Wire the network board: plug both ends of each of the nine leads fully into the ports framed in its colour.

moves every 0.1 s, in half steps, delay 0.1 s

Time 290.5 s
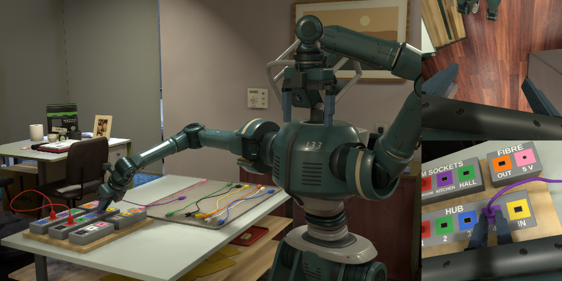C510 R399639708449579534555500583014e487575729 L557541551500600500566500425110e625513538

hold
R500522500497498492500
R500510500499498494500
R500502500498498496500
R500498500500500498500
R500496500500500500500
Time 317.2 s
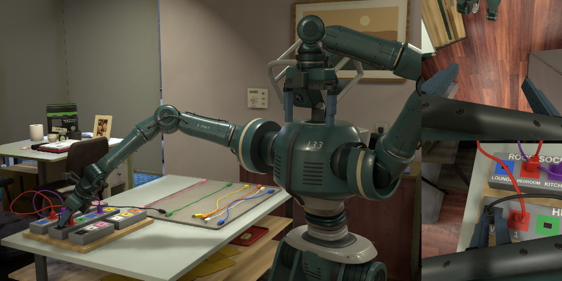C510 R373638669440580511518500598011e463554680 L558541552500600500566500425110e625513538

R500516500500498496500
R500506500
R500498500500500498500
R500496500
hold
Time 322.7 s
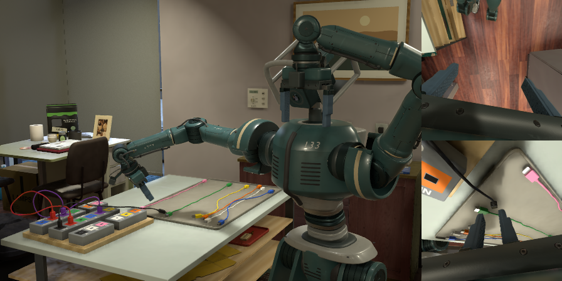C510 R442637733546587519463500593024e489570731 L556541552500600500566500425110e625513538

hold
hold
hold
R513512509503502490500
R528526519508506481500
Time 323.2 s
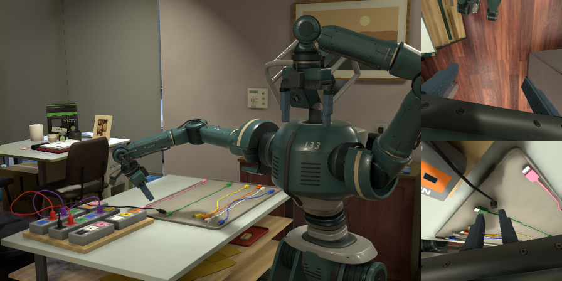C510 R443637733547586519463500593024e490571731 L556541552500600500566500425110e625513538

R536540522510508475500
R534544519511508473500
R525542512508506475500
R515536508506504480500
R510528505
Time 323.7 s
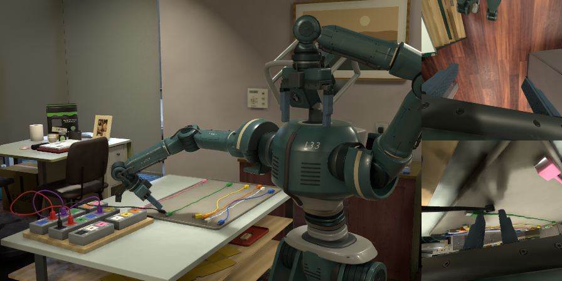C510 R451648738567571522469500595024e484577726 L556541552500600500566500425110e625513538

R504518502502502498500
R502508500
R500502500
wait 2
R500500500500500500476
hold
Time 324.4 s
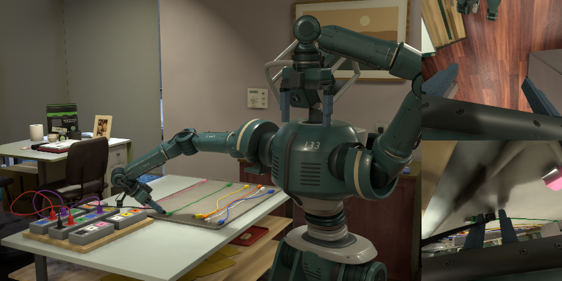C510 R452651738569569522470500595024e481579723 L556541552500600500566500425110e625513538

hold
hold
hold
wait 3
R491472485497504508500
R481444468494508516500
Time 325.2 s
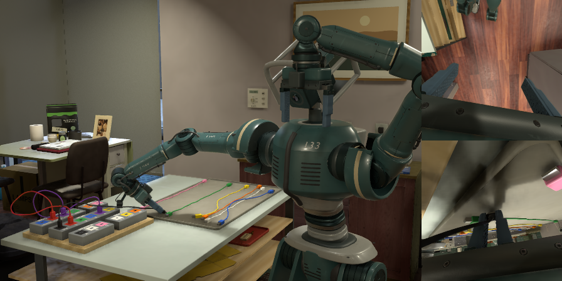C510 R452651738569569522470500595014e481579723 L556541552500600500566500425110e625513538

R476430459494512522500
R474428453493516527500
R471428449493518529500
R467432447493518529500
R463438442495518530500
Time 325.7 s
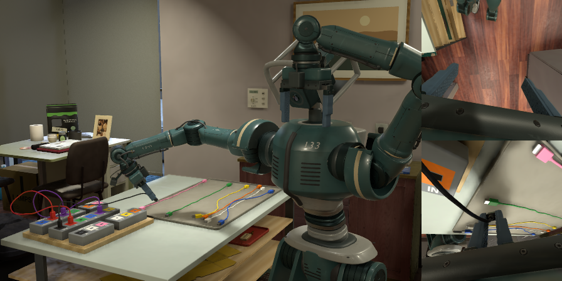C510 R445633727553584511482499598014e489572730 L556541552501600500566500425110e625513538

R462440440495518532500
R460444440497518532500
R458446438497518532500
R454452433499518532500
R454456431499518532500
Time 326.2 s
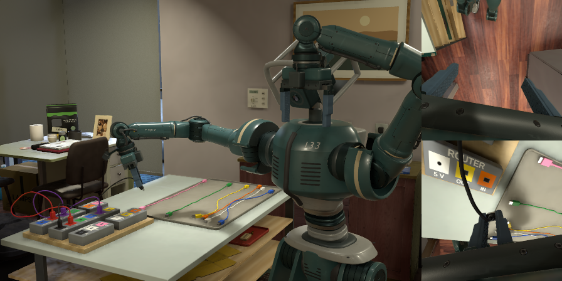C510 R434617711527596501499499600014e491570732 L556541552501600500566500425110e625513538

R452460431501518532500
R453464429503516530500
R451470427503516530500
R449476427505518533500
R447484426505518533500
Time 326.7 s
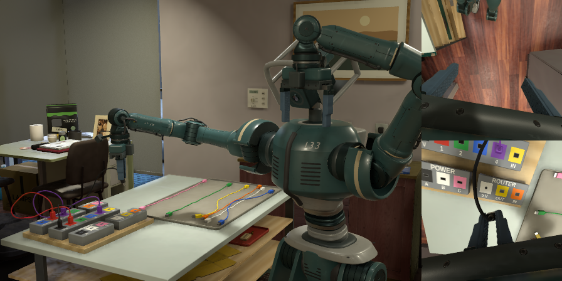C510 R421606692498600501516500599014e485572727 L556541552501600500566500425110e625513538

R447490425507518531500
R447500425507518531500e460510454
R447508425509516531500e462510452
R449522429511516531500e467512451
R452536433511518531500
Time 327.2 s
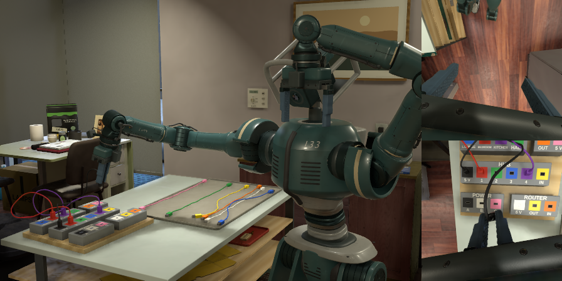C510 R406604672470595511532499595014e474576715 L556541552500600500566500425110e625513538

R457552442511518529500
R465568450513518529500
R473580465513516529500
R482584476513516527500
R489570489512512521500
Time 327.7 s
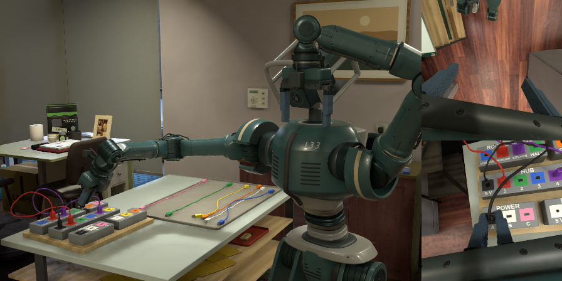C510 R395620657449581529548499588014e467583702 L556541552500600500566500425110e625513538

R494550495509508515500
R498526500
R502510500502502502500
hold
R500500500
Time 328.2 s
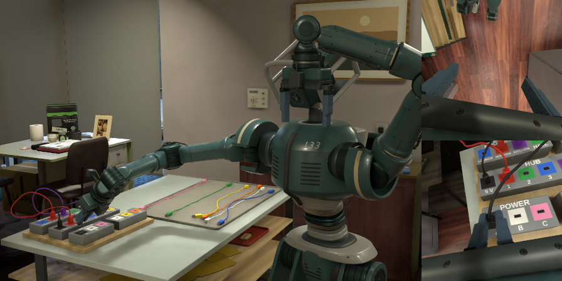C510 R393631655442572538554500584014e466588697 L556541552500600500566500425110e625513538

hold
R500504502498492500500
R500510502498486500500
R500514504
R500512500500496500500
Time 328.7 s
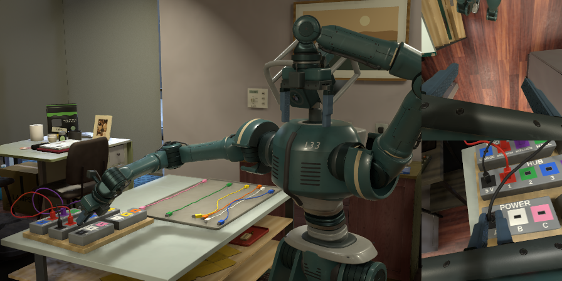C510 R393632656440572535550500587014e467588700 L556541552500600500566500425110e625513538

R500512500
R500514500
R500516500
R500518500
R500522500498500498500
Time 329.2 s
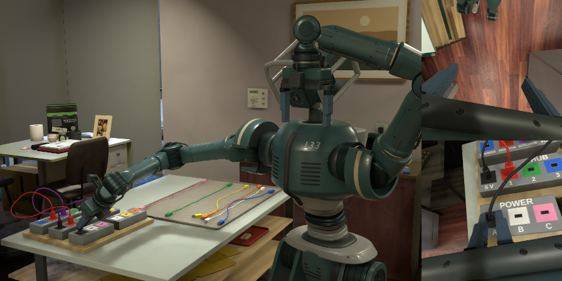C510 R393636656439572534549500587014e467589700 L556541552500600500566500425110e625513538

R498534502499500494500
R498550502497500490500
R498564502497498488500
R498566502
hold
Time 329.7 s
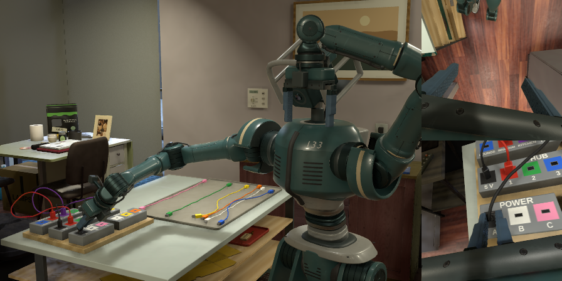C510 R393636656438571534549502587014e467589699 L558541552500600500566500425110e625513538

R498566502496498483500
hold
R498560502
R498530502497498488500
R500500500501498492500
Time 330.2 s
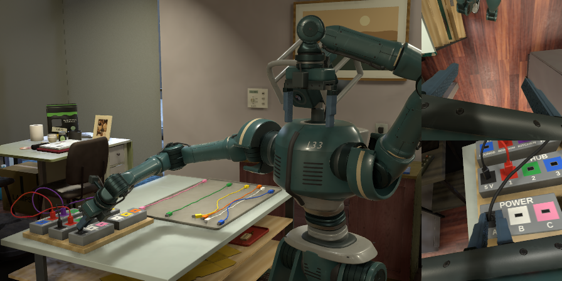C510 R393636656438570534550501587014e467589699 L558541552500600500566500425110e625513538

R502498498
R502504498
R502506502
R500506504
R498506504
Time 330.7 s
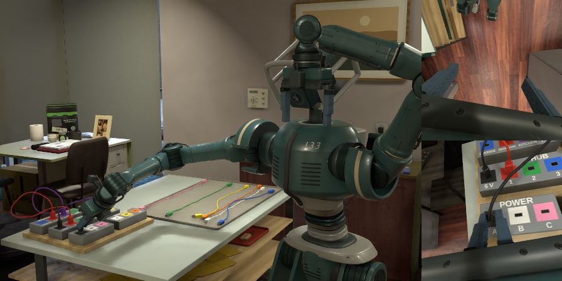C510 R393636656439572534549500587014e467589700 L556541552500600500566500425110e625513538

R494506503
R496506500
R498506496
R502506496
R504508498
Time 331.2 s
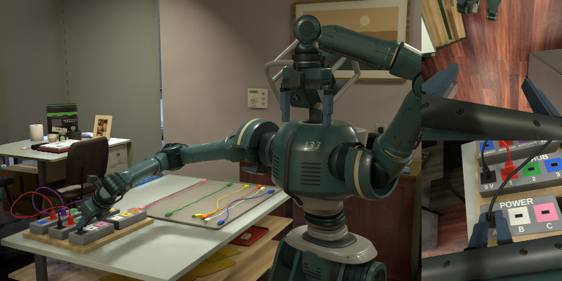C510 R393636656440572535549499587014e467589699 L556541552500600500566500425110e625513538

R502520500498498498500
R500534502497500494500
R500550502497500490500
R500564502497498488500
R500566502
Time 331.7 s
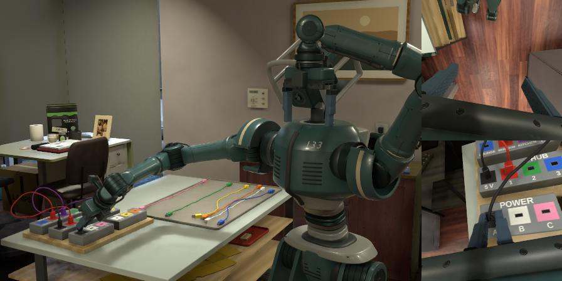C510 R393636656438571534550501587014e467589699 L558541552500600500566500425110e625513538

hold
hold
R490512501500500498500
hold
hold
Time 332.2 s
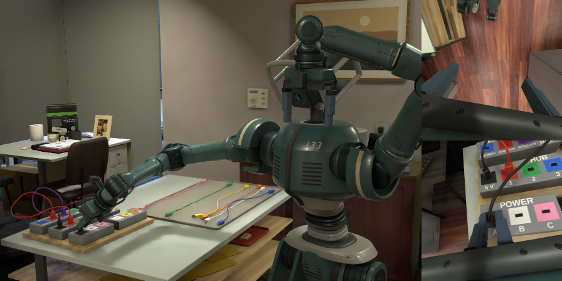C510 R393636656437569535549501587014e467590699 L557541552500600500566500425110e625513538

hold
hold
R504494504499500494500
R508478505499498490500
R506476503
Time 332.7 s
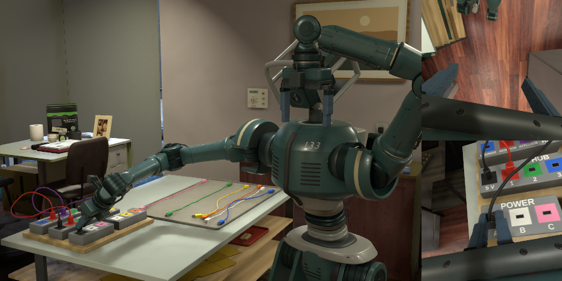C510 R393635656439572534549501587014e467589700 L556541552501600500566500425110e625513538

hold
hold
hold
R498500500497502494500
R500500500493504487500
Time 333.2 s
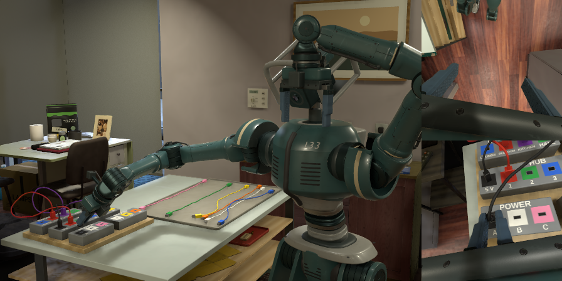C510 R393633656441573533549500587014e467588701 L556541552501600500566500425110e625513538

R500500500490504481500
R500502500486504477500
R500502500484504474500
R500500500486504475500
R500500500488504479500
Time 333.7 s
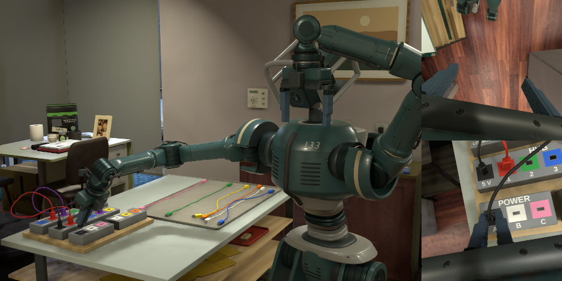C510 R393633656458587526552500585014e466587699 L556541552500600500566500425110e625513538

R500502500490504483500
R500500502491504487500
R500500502493502489500
hold
hold
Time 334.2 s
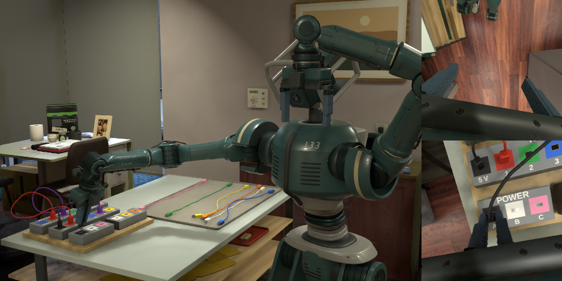C510 R393633656471594519554500584014e465587696 L556541552500600500566500425110e625513538

R500508498
R502514498
R502516500
R500514502
R500516500
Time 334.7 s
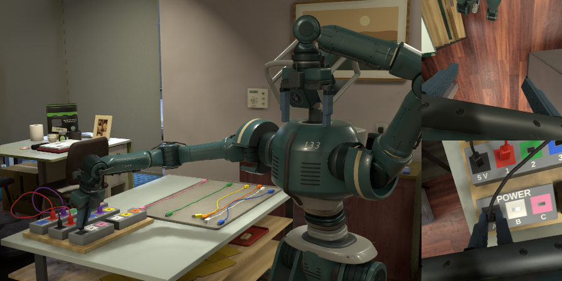C510 R393636656471594519554500584014e465587696 L556541552500600500566500425110e625513538

R500522500
R500532500500500496500
R500538502499500492500
R500550502497500492500
R500556502497500492500
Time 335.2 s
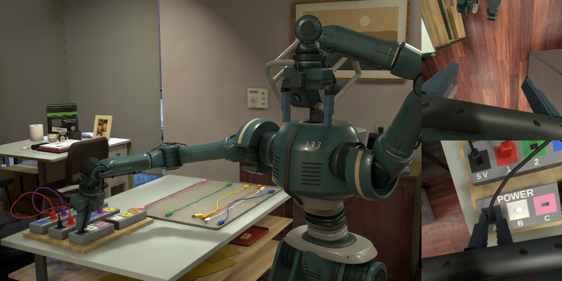C510 R393638656471594518555501584014e465588695 L557541552500600500566500425110e625513538

R500558502
R500560502
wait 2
R500542502501498492500
R502526502502498496500
R502518502
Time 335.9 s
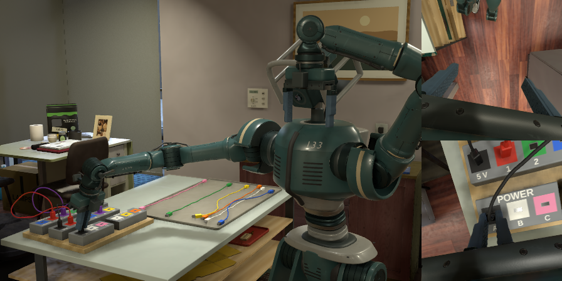C510 R393638656471594518555501584014e465589695 L558541552500600500566500425110e625513538

R502510502
R500508502502500498500
hold
R502508502500500498500
hold
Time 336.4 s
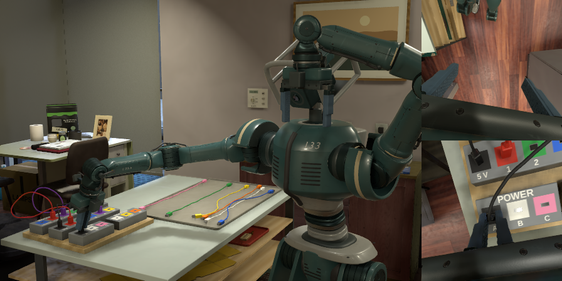C510 R393638656470594519554500584014e466588695 L556541552500600500566500425110e625513538

hold
R502508502500500498510
hold
R500508502
hold
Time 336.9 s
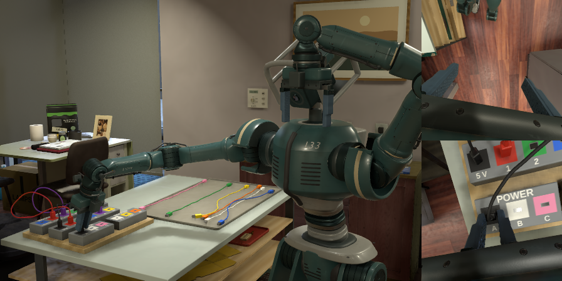C510 R393639656471594518554500584024e466589696 L556541552500600500566500425110e625513538

R502486498500502498500
R506460499500504498500
R514434503497512494500
R523416512493522489500
R532410525489530487500
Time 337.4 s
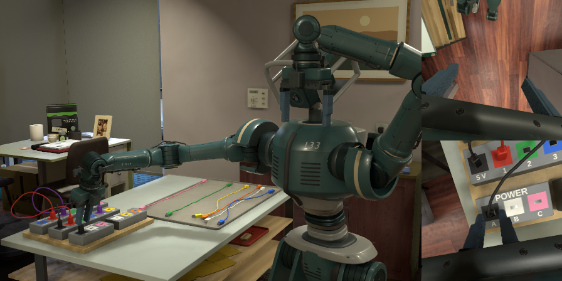C510 R395631656474595519558500582024e465586696 L556541552501600500566500425110e625513538

R542416538487532485500
R551430551487532485500
R556444560487532487500
R560458568485534488500
R563470574485534488500
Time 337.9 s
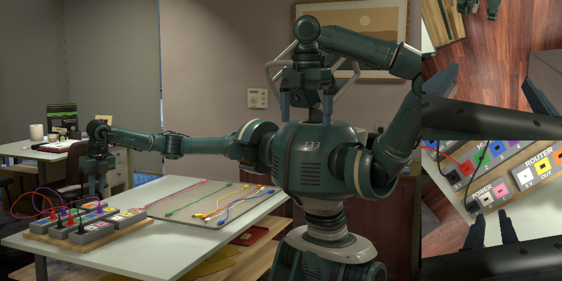C510 R407610667491599512579500561024e468579705 L556541552501600500566500425110e625513538

R565480579483532488500
R565490579483532490500
R564498581483532492500
R564504581483532492500
R562510580481534492500e594460569
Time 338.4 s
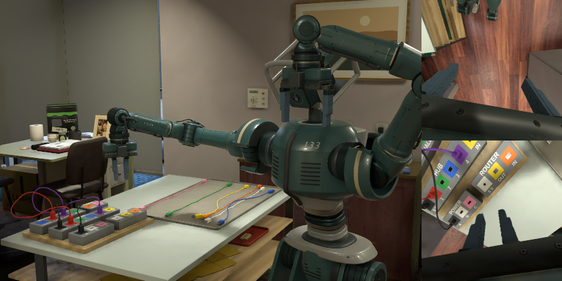C510 R425605688500600497594501534024e486571728 L556541552501600500566500425110e625513538

R561516578480532494500
R561524578480532496500
R561528578482532498500
R559534576482532498500e595490531
R557540574482532498500e592504525
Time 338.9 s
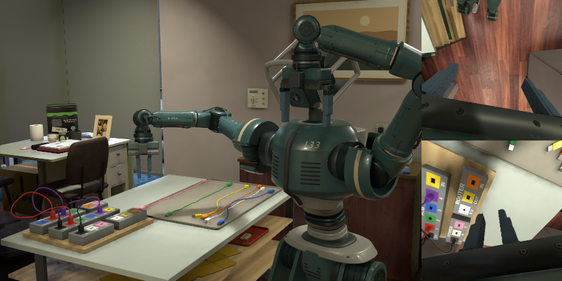C510 R442610710500598479600500504024e513562743 L556541552501600500566500425110e625513538

R553548572482532500500e589510519
R552554569482532502500e583518514
R548564561482532504500e575526509
R541574552482532504500e568534505
R532578541483530504500e550542503
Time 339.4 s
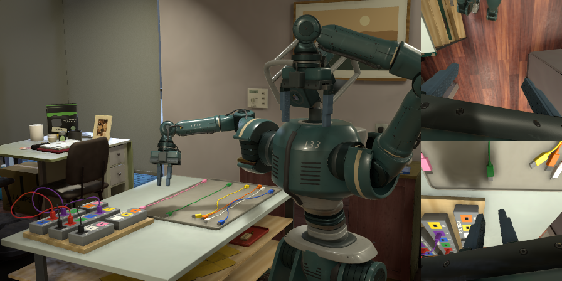C510 R457624728490592463596500473024e537566747 L556541552500600500566500425110e625513538

R520572526487526505500e540540500
R511562513491520505500
R504548504494514503500
R500528500496508504500
R500512500498504502500
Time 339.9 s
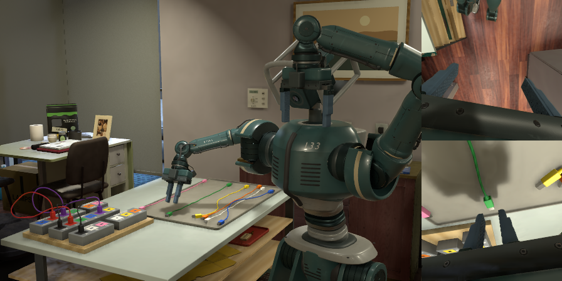C510 R462643734477587456588500453024e546575747 L556541552500600500566500425110e625513538

hold
hold
R494504497491498505500
R490508495481494510500
R492514495477492512500
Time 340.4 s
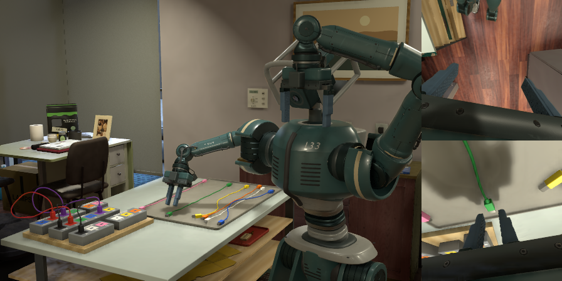C510 R461644734474584453588500452024e547578747 L556541552500600500566500425110e625513538

R492516495475492512500
R494518495473494513500e493560491
R496520496473494513500e491560489
R498518496477494510500e489546489
R498514498483494506500
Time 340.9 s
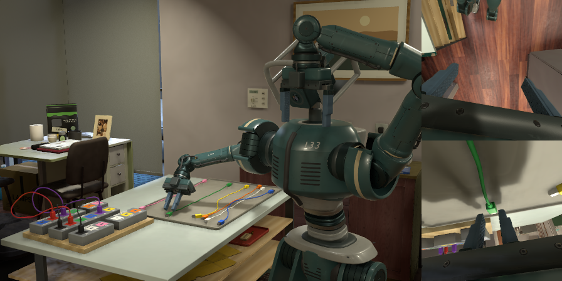C510 R460649733468567433591500458024e545592745 L556541552500600500566500425110e625513538

R498514498
R500514498
R500510498
hold
hold
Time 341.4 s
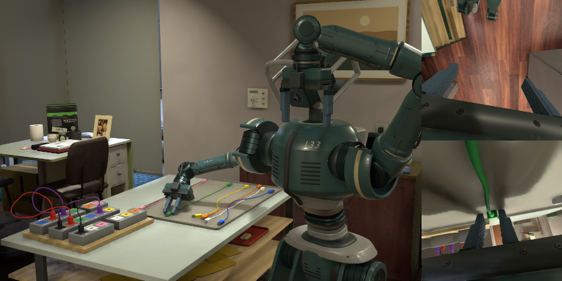C510 R459652732468560427592500460024e543597744 L556541552500600500566500425110e625513538

hold
R502504502500502500500
R502502502
hold
R500502502502500498476
hold
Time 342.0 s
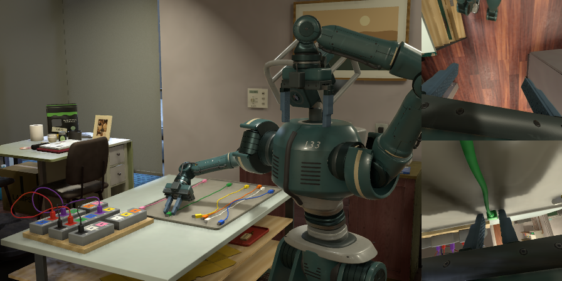C510 R459652732467560427591500459024e543597744 L556541552500600500566500425110e625513538

hold
hold
hold
hold
R495478489506496497500
R488452479513488495500
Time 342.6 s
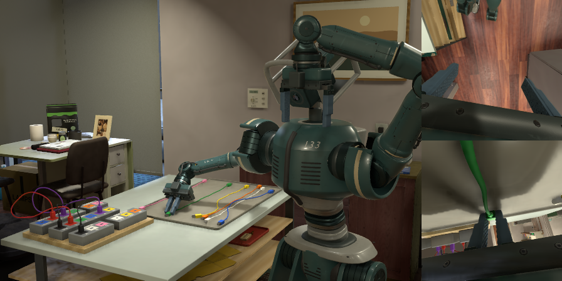C510 R459652732468561427592500460014e543597744 L556541552500600500566500425110e625513538

R480440474521482494500
R477440472525478492500e465448511
R475442469525476492500
R471444469525474494500
R469448469527474495500
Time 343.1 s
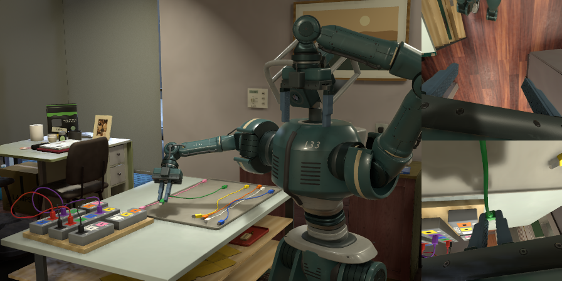C510 R453636725485577437598500478014e536583747 L556541552501600500566500425110e625513538

R465448468526476497500
R463450468526476499500
R459454468526476499500e433476485
R457458468526476501500e430484481
R453458467528474503500e430488477
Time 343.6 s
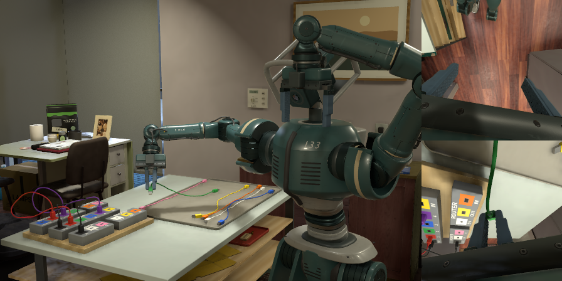C510 R443622716501590457600500501014e520572746 L556541552500600500566500425110e625513538

R453462465528474503500 L500500500
R449466465526476505500
R447470467525476507500
R445474466525476507500
R445478466525476508500
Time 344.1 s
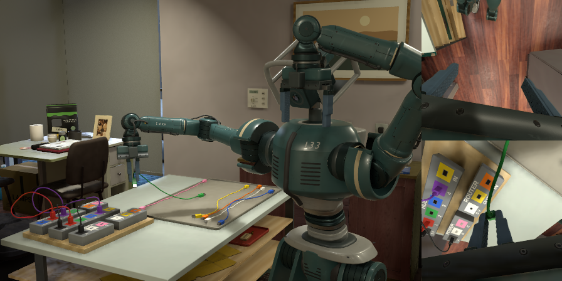C510 R429612707505598482597500525014e500570738 L556541552500600500566500425110e625513538

R443480464525476510500
R441486466527476511500
R439492466527474513500
R437498468525474512500
R437504468523476514500
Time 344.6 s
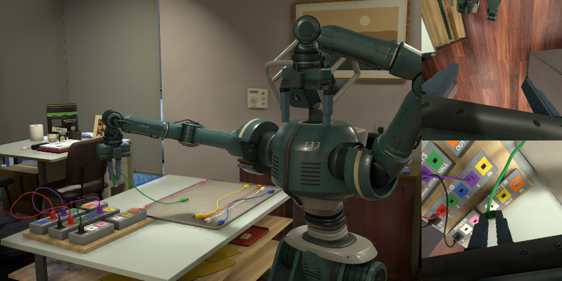C510 R413608698497600507588500547014e483573725 L556541552500600500566500425110e625513538

R439512470523476516500
R440520472522474518500
R442530474520474518500e479506472
R446538479518476518500e486506479
R451544483518476520500e493508489
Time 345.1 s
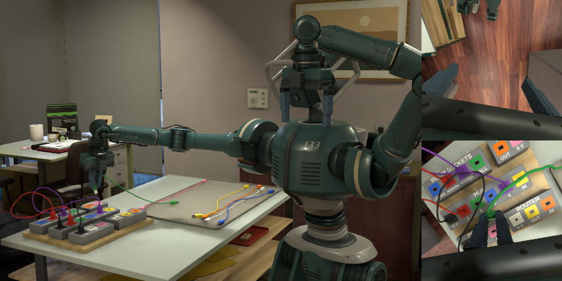C510 R396614691479594525575500566014e473576713 L556541552500600500566500425110e625513538

R459552488518474520500
R465558493518474522500
R472560497516476522500
R482552500510482517500
R490540503507486511500
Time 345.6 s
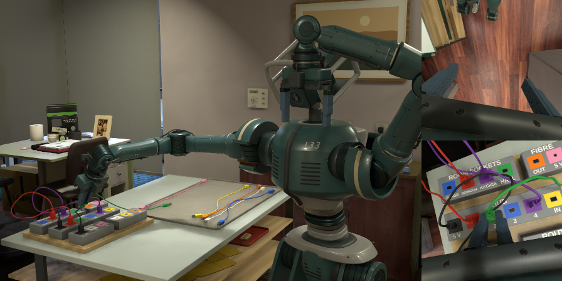C510 R386629689455583533558499581014e473579713 L556541552500600500566500425110e625513538

R496522502503492506500
hold
R500500500
hold
hold
R508500499
